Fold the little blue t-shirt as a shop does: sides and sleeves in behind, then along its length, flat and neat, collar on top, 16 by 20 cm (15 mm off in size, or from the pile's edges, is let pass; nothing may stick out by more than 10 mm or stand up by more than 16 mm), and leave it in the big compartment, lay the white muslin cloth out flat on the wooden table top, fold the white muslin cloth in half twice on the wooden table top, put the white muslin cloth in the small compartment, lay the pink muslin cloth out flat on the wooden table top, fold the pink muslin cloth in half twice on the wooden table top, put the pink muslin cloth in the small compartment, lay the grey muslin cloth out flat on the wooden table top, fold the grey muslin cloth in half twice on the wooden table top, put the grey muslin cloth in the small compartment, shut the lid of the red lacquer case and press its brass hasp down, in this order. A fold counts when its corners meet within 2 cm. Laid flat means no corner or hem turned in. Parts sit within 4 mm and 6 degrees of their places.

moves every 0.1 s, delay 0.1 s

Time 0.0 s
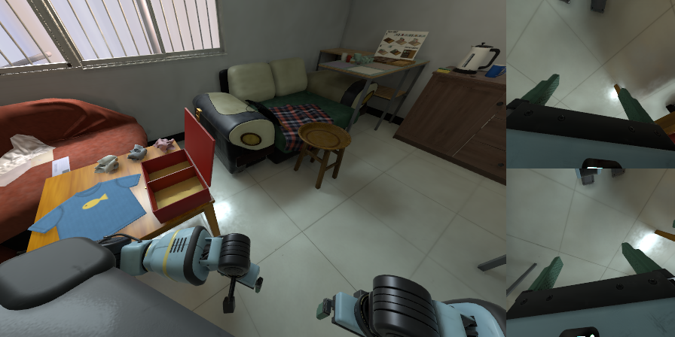C543 R553637259501600500407500538110e619586219 L489660289499600500407500538110e413610287 E522543

hold
B499501500
B498502499
B496504498
B494506497
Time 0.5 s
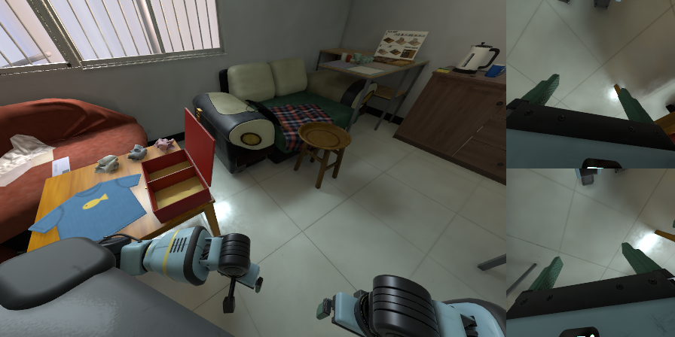C543 R553637259501600500407500538110e619586219 L489660289499600500407499538110e412610287 E522543

B492509496
B490511495
B487513494
B485515493
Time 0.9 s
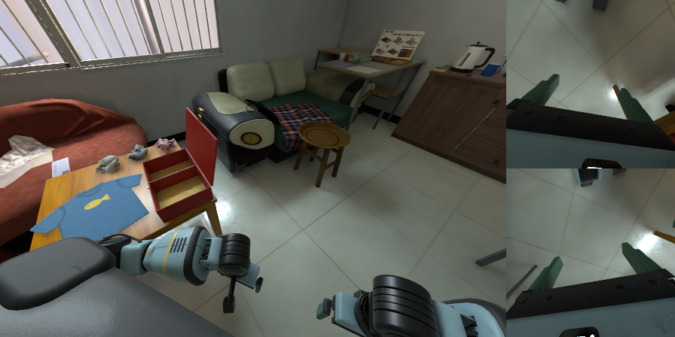C543 R553637259501600500407500538110e619586219 L489660289499600500407499538110e412610287 E522543

B484517492
B482519491
B480521490
B479522489
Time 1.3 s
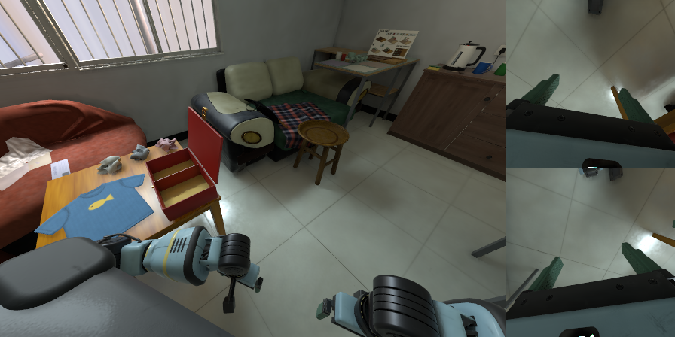C543 R553637259501600500407500538110e619586219 L489660289499600500407499538110e412610287 E522543

B477524488
B475526487
B474528487
B472530486
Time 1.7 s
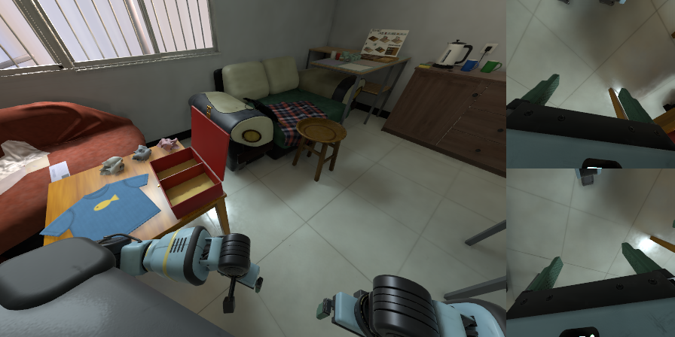C543 R553637259500600500407500538110e619586219 L489660289499600500407499538110e412610287 E522543

B471531486
B470532485
B469533484
B467535483
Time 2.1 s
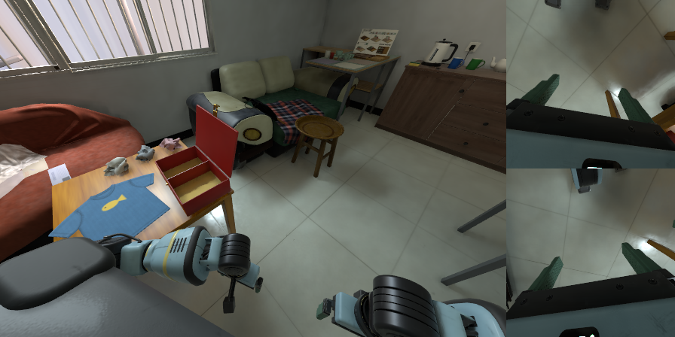C543 R553637259500600500407500538110e619586219 L489660289499600500407499538110e412610287 E522543

B467536483
B466537483
B465537482
B464538482
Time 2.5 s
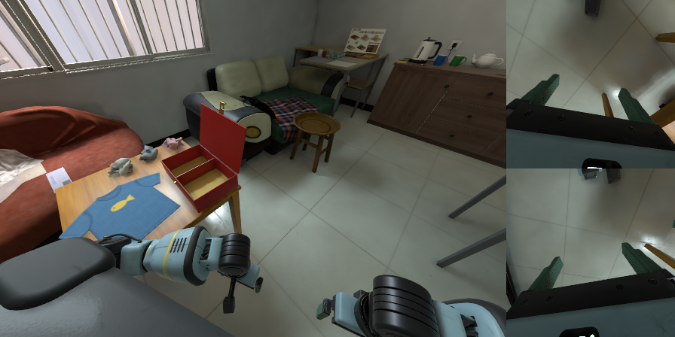C543 R553637259501600500407500538110e619586219 L489660289499600500407499538110e413610287 E522543

B463539481
B462540481
B462540481
B462541481
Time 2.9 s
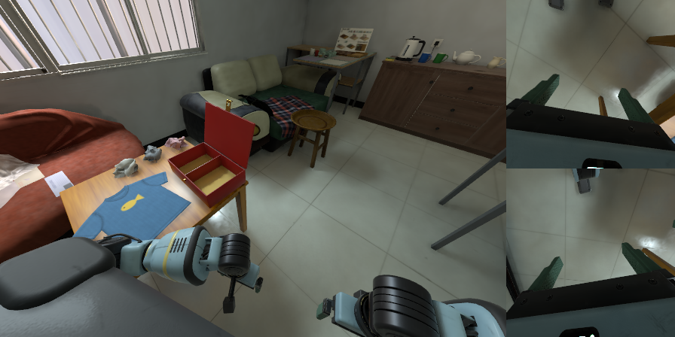C543 R553637259501600500407500538110e619586219 L489660289499600500407499538110e413610287 E522543

B462541481
B463540481
B462541481
B462541481
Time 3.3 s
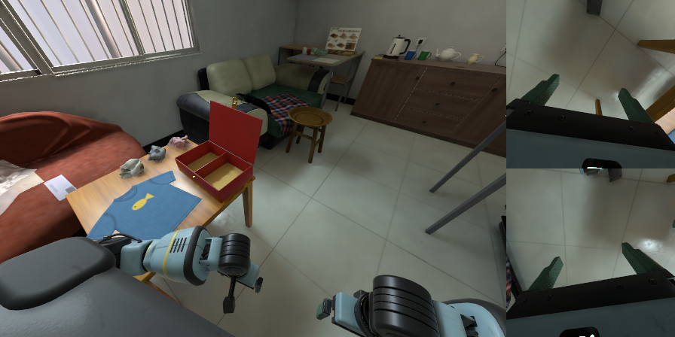C543 R553637259501600500407500538110e619586219 L489660289499600500407499538110e412610287 E522543

B462541481
B463540481
B463539481
B464538481
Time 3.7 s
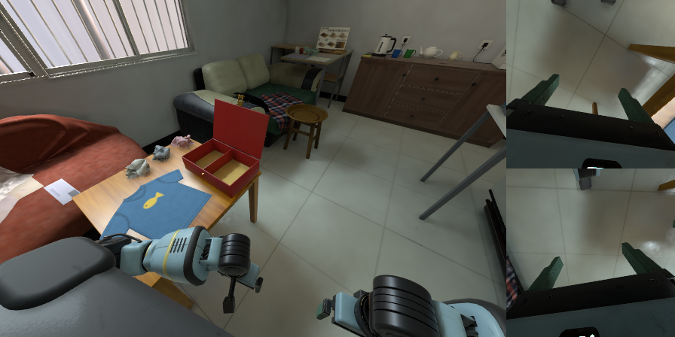C543 R553637259501600500407500538110e619586219 L489660289499600500407499538110e413610287 E522543

B464538482
B465537483
B466536483
B467535483
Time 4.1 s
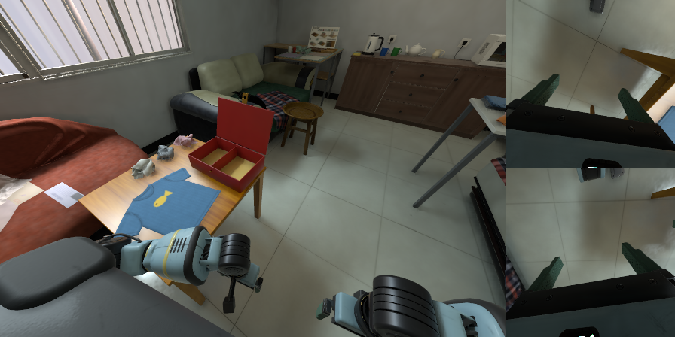C543 R553637259501600500407500538110e619586219 L489660289499600500407499538110e413610287 E522543

B469534484
B470533485
B470531485
B472529486
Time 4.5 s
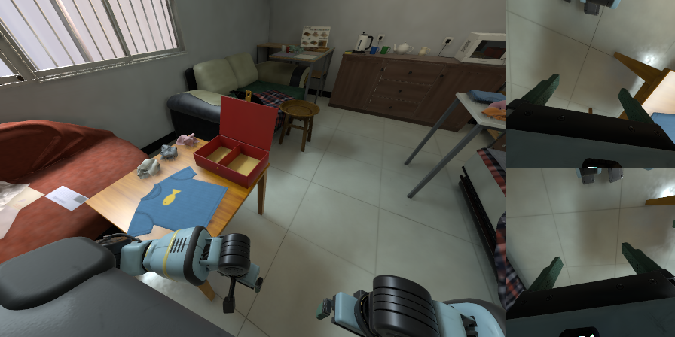C543 R553637259501600500407500538110e619586219 L489660289499600500407500538110e413610287 E522543

B473528486
B474527487
B476526488
B478524489
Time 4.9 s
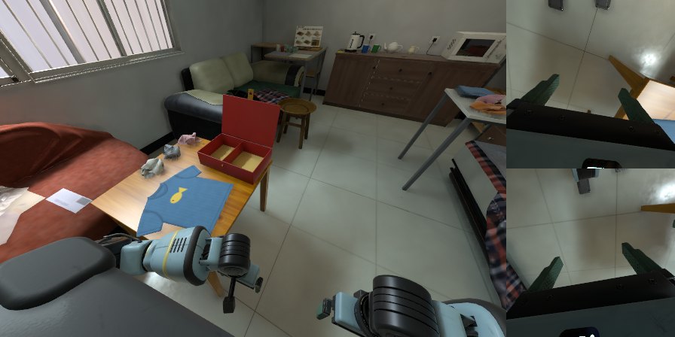C543 R553637259501600500407500538110e619586219 L489660289499600500407499538110e413610287 E522543

B480521490
B482519491
B483518492
B485516492
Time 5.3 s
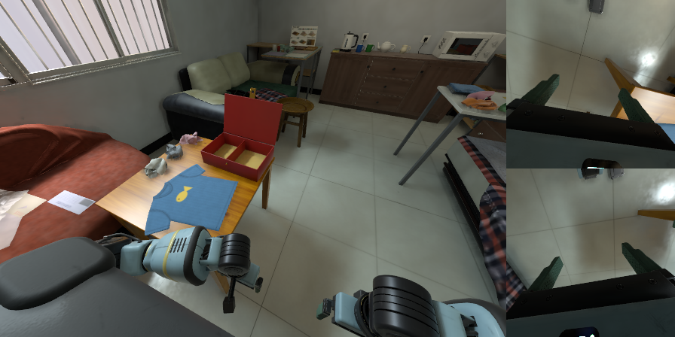C543 R553637259501600500407500538110e619586219 L489660289499600500407499538110e412610287 E522543

B487513493
B489511494
B491510496
B493508497
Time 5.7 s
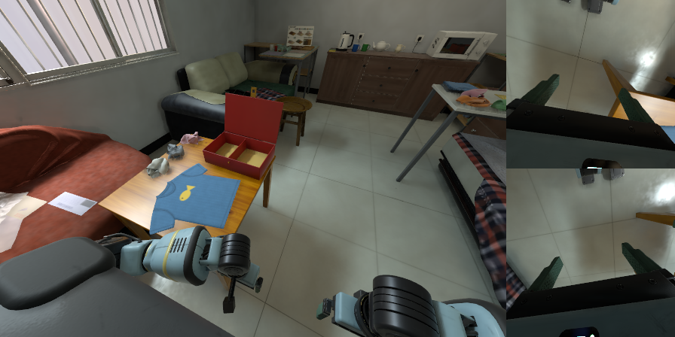C543 R553637259501600500407500538110e619586220 L489660289499600500407499538110e412610287 E522543

B495505498
B497503498
hold
hold
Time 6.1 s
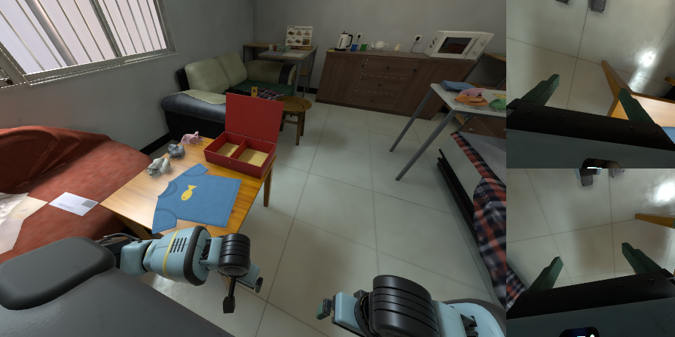C543 R553637259501600500407500538110e619586219 L489660289499600500407500538110e413610287 E522543

hold
B500501500
B500503500
B501506500
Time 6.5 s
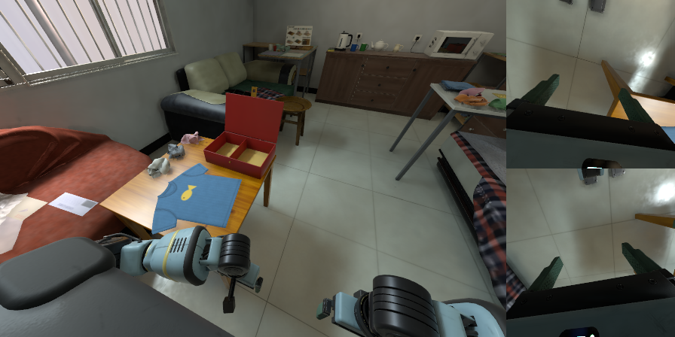C543 R553637259501600500407500538110e619586219 L489660289499600500407499538110e412610287 E522543

B502509500
B502512500
B502514500
B503516500
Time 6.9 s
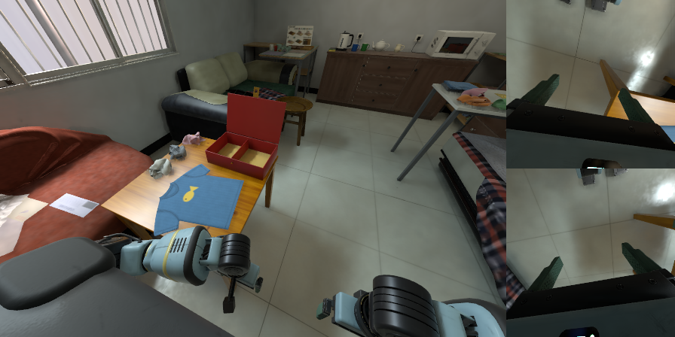C543 R553637259501600500407500538110e619586219 L489660289499600500407499538110e412610287 E522543

B504518500
B504521499
B504524499
B504526500
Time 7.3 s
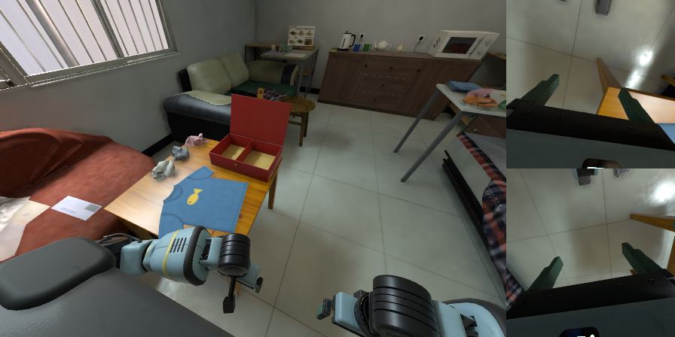C543 R553637259501600500407500538110e619586219 L489660289499600500407499538110e412610287 E522543

B505528500
B506530500
B506531500
B506533500
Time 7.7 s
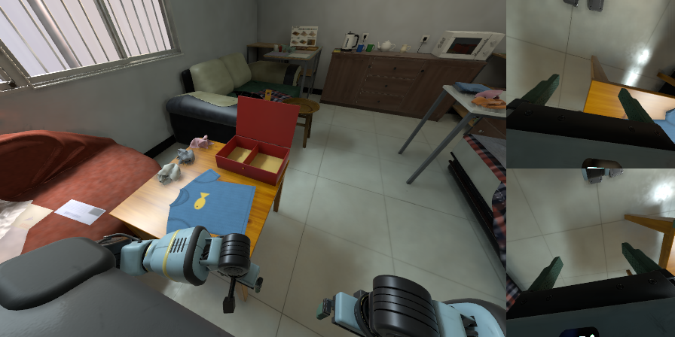C543 R553637259501600500407500538110e619586219 L489660289499600500407499538110e413610287 E522543

B506534500
B506536500
B506537499
B507537499
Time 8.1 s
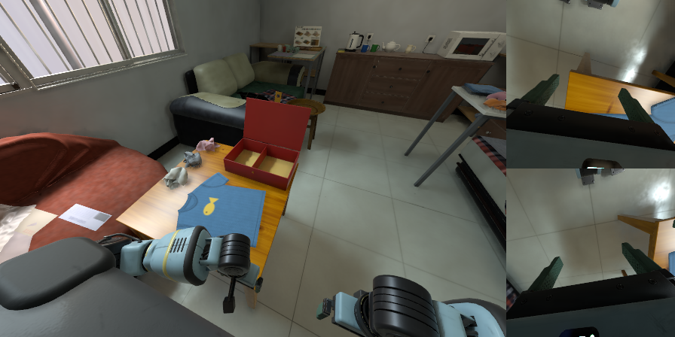C543 R553637259501600500407500538110e619586219 L489660289499600500407499538110e413610287 E522543

B507538500
B507539500
B507539500
B507539500
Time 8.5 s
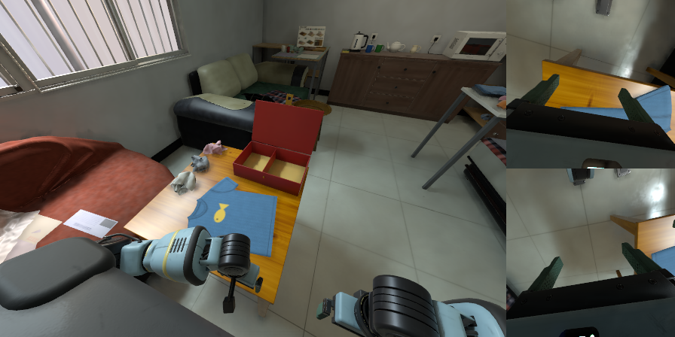C543 R553637259501600500407500538110e619586219 L489660289499600500407500538110e413610287 E522543

B507539500
B507539499
B507539499
B507538500
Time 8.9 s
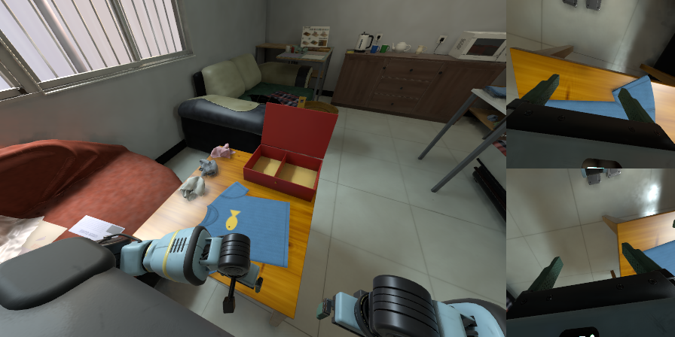C543 R553637259501600500407500538110e619586219 L489660289499600500407500538110e413610287 E522543

B507537500
B507536500
B507536500
B506534500
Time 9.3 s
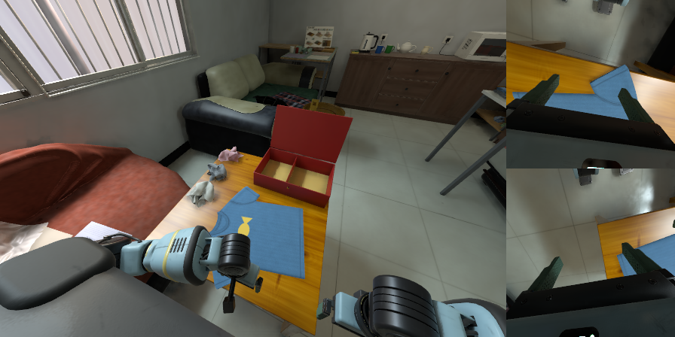C543 R553637259501600500407500538110e619586219 L489660289499600500407499538110e412610287 E522543

B506532500
B505531500
B505529499
B505527499
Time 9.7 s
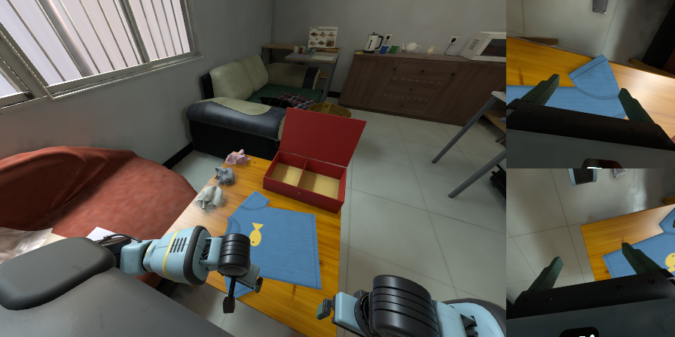C543 R553637259501600500407500538110e619586219 L489660289499600500407500538110e413610287 E522543

B505525500
B504523500
B504520500
B503518500
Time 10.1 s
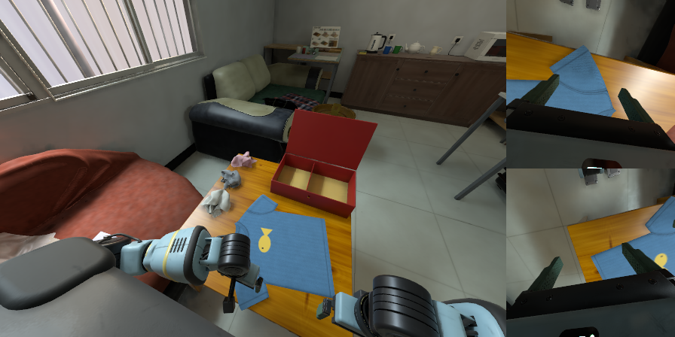C543 R553637259501600500407500538110e619586219 L489660289499600500407500538110e413610287 E522543

B503515500
B502513500
B502510500
B501508500
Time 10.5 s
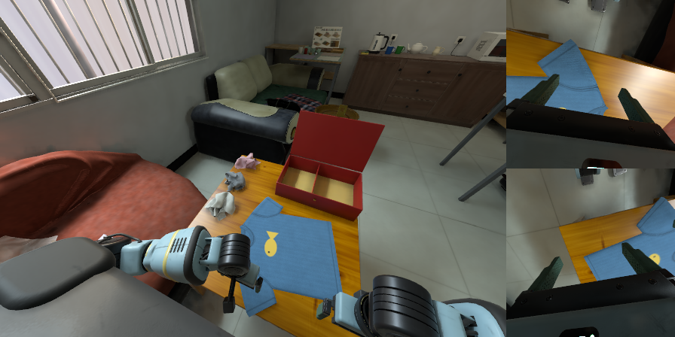C543 R553637259501600500407500538110e619586219 L489660289499600500407500538110e413610287 E522543

B501505500
hold
hold
hold
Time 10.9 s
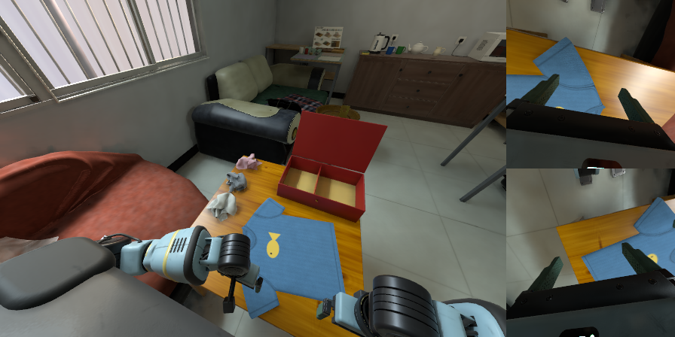C543 R553637259501600500407500538110e619586219 L489660289499600500407500538110e413610287 E522543

hold
hold
E495504
E474518
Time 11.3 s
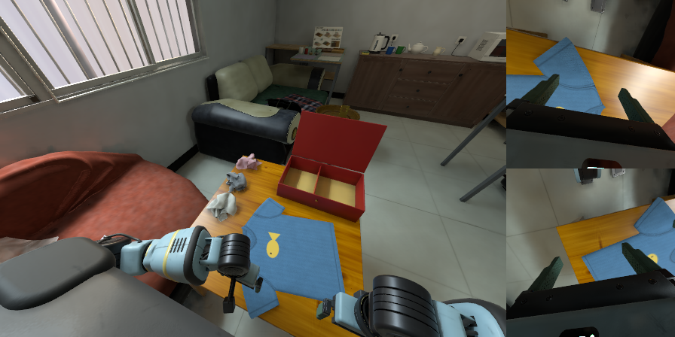C543 R553637259501600500407500538110e619586220 L489660289499600500407499537110e412610286 E522543

E446538
E424553
E421555
E441541
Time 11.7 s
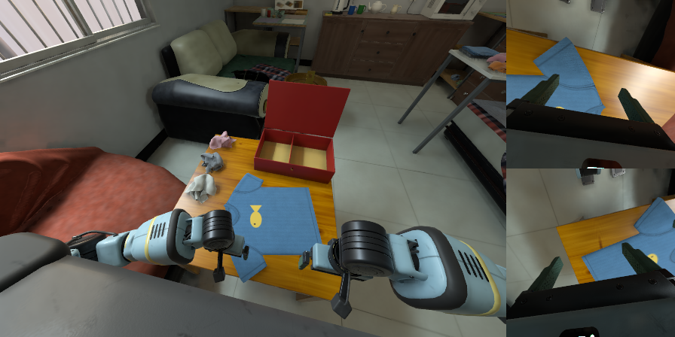C554 R543633275500600500401500512110e617583254 L473656286499600500401499511110e400606263 E507554

hold
hold
hold
hold
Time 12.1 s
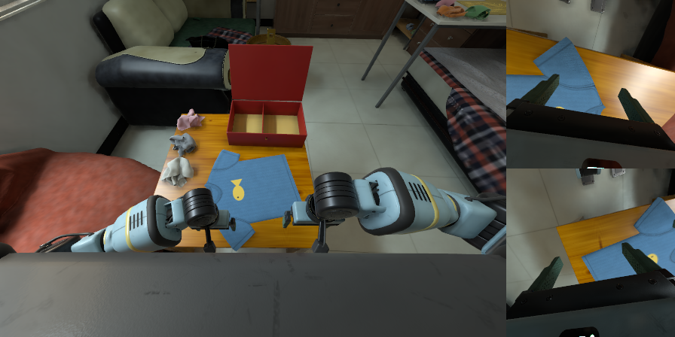C558 R538631280500600501400500500110e614581268 L467655284499600499400499500110e397604253 E500558

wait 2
R500499504500497500500 L499498503500502500500
R500498509500494500495 L498495507500505500495
R499496516500491500500 L497492512500508500500
R499495520500487500496 L496490515500510500495
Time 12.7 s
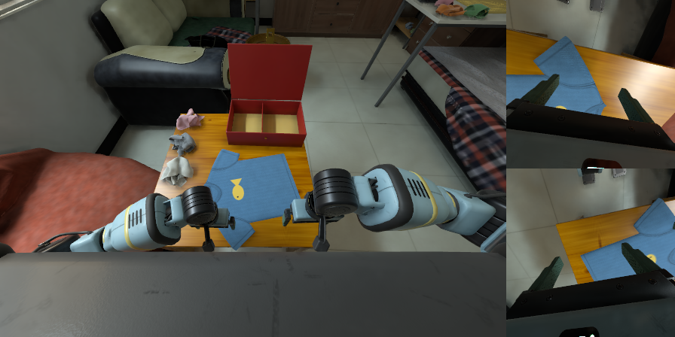C558 R538631283500600500400500494105e613580270 L467653286500600500400500505105e397603255 E500558

R500495522500485500500 L495489517500511500500
R500495524500485500496 L494488518500512500496
R500494525500484500500 L495487518500512500500
R499494524500484501495 L495487518500512500496
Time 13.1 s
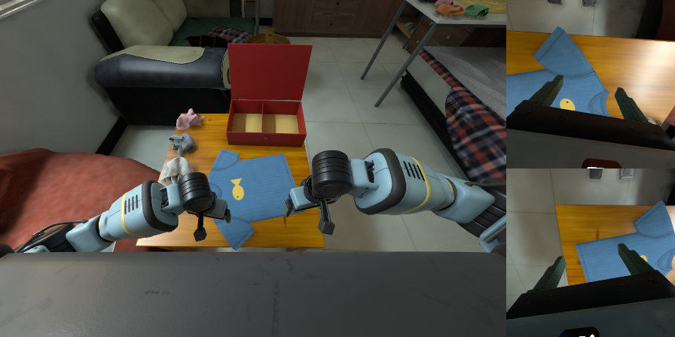C558 R538629293501600500404501472097e612576274 L465648293500600499403500522096e396599260 E500558

R499494524500485501500 L495487518500512500500
R500494525500485500496e495489510 L495487518500512500496
R500494524501484500500e495488510 L495488518500512500500
R499494524501484500496 L495488518500512500496
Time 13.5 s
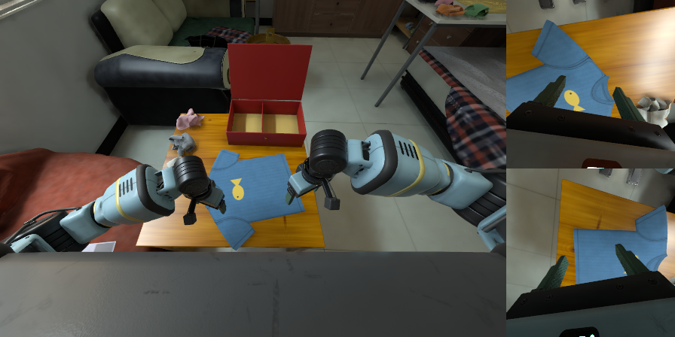C558 R538626304500600500414500449088e610572278 L463642301500600499408500540088e395594266 E500558

R499494524500485500500 L496488518500512500500
R500494525500484500496 L495487519501512500496
R500495524501484500500 L495487518500512500500
R499494524500485500496 L495488518500512500496
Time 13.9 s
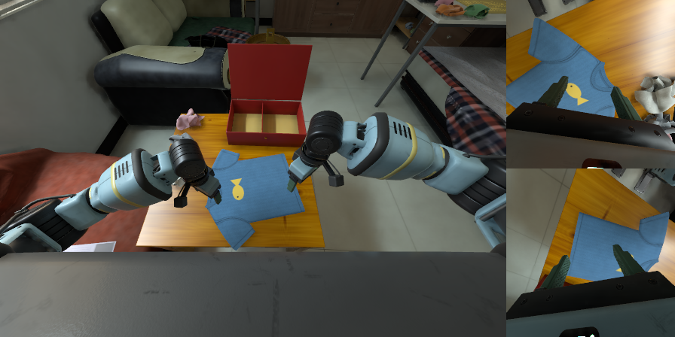C558 R538624315500600500429500430080e607568282 L460637309500600500417500556080e395589270 E500558

R500494524500485500500 L495488518500513500500
R500494525501484501496 L495487518500512500496
R500495524501484501500 L495487518501512500500
R499494524500484500496 L495488518500512500495
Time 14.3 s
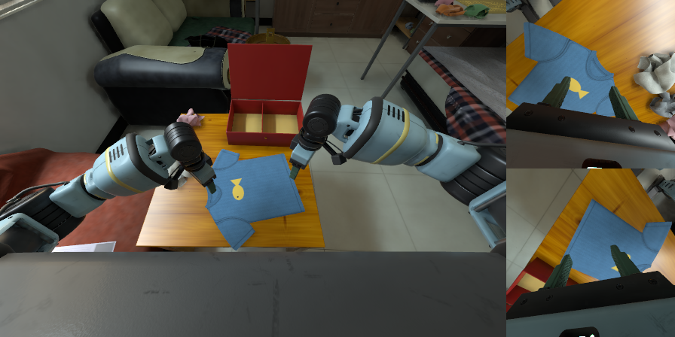C558 R538621326500600500447500415072e603566285 L458631317500600500429500571072e395584274 E500558

R499494525500484500500 L495488518500512500500
R499495525501485500496e489490509 L496487518500512500496
R499494524501485500500 L495487518500512501500
R500494524501484500495 L495487518500512500496
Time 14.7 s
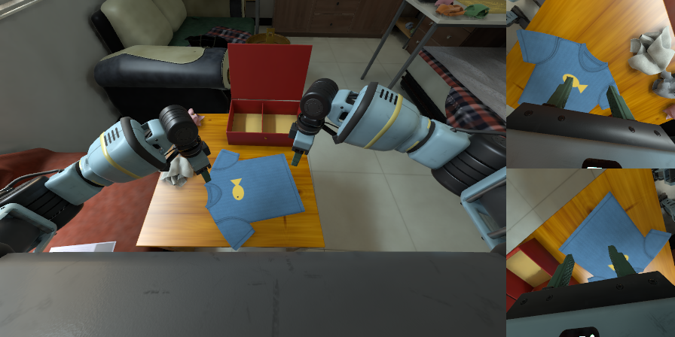C558 R537619337500600500469500405064e597562290 L456626325500600500444500583063e396579279 E500558

R500494524501484500500 L495488518501512500500
R499494524500484500496 L495488518501512500496
R499494525500485500500 L495487518500512500500
R499495525501485500497 L495487519500512500496
